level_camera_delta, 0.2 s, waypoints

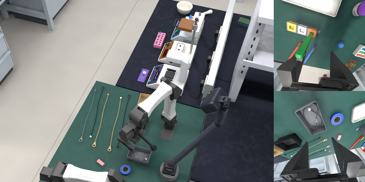R 2 1517 877, -25 96 10, -49 -3 -87, 75. L -277 1524 602, -2 100 1, -24 1 -97, 75. Camera 1658, 1 77 63, 100 -1 0

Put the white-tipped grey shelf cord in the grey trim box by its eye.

R500499500 L500500500
